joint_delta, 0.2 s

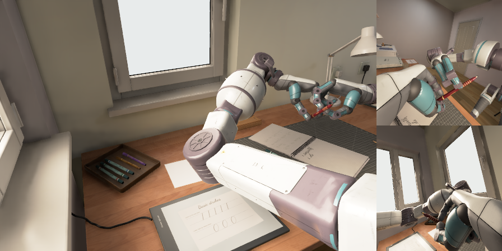R joints 60 67 -20 137 -76 28 -159, 549 -91 264, -6 85 -53, 78 37 51, 0, tips 24 45 133, 28 69 135, 9 55 81. L joints 110 14 -62 81 132 -98 -22, 598 -122 228, -68 11 -73, 33 93 -17, 15, tips 21 -40 153, 30 -75 155, 6 -77 154. Torso joints 278. Camera 96 555 585, 82 -35 -46, -41 -91 -4

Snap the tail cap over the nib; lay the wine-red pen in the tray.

Rt501502499i500498499m500500500 L500499500499500500500491t500495500i500506500m500505500
